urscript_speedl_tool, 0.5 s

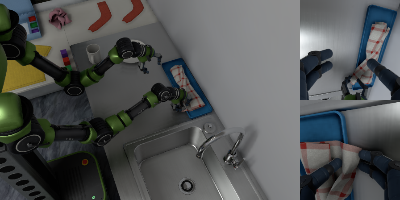R 169 1309 852, 28 95 10, -89 30 -34, 27, tips 0 -22 145, 12 23 146, -12 21 146. L 5 1156 1000, 29 95 12, 87 -31 39, 58, tips 0 38 145, 12 -37 147, -12 -37 146. Base. Camera 1334, -1 83 56, 100 1 0

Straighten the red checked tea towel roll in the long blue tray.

speedl(in_tool([0.000, -0.022, -0.017, 0.00, 0.00, 0.00]), a=5) # right
rq_move(231) # right
set_thumb([0.000, 0.014, 0.000]) # right
set_index([0.000, -0.014, 0.000]) # right
set_middle([0.000, -0.016, 0.001]) # right
speedl(in_tool([0.000, 0.000, 0.000, 0.00, 0.00, 0.00]), a=5) # left
rq_move(137) # left
set_thumb([0.000, 0.000, 0.000]) # left
set_index([0.000, 0.000, 0.000]) # left
set_middle([0.000, 0.000, 0.000]) # left
set_base([0.000, 0.000, 0.000])
